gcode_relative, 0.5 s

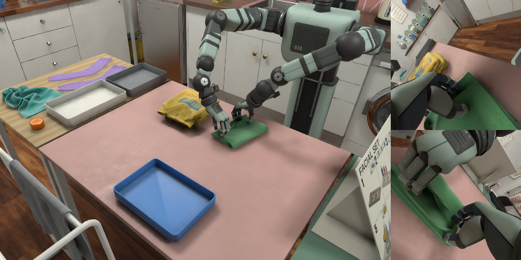R 572 -123 832, -1 0 -100, 13 99 0, 31, tips 13 18 104, 17 61 105, 3 62 105, -11 61 102. L 454 -86 833, 0 7 -100, 14 99 7, 34, tips 12 -16 104, 18 -63 105, 3 -63 105, -11 -63 103. Base. Camera 1379 400 1534, -63 -51 -59, -63 78 0

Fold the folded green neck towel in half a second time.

T1 G91 G1 X-0.4 Y-0.1 Z0.1 A0.0 B0.0 C-0.4 S32.5
T1 M100 (thumb) -0.1 -1.2 0.0
T2 G91 G1 X0.6 Y-0.1 Z-2.4 A0.3 B-0.1 C-0.2 S34.3
